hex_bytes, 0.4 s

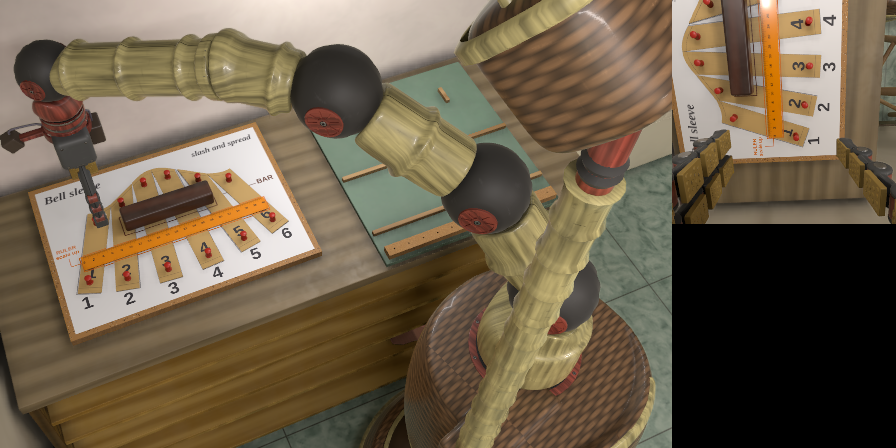R -370 1062 788, 0 100 0, 41 0 -91, 100. Base. Camera 1291, 2 82 57, 100 -3 0

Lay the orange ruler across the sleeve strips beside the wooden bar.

done
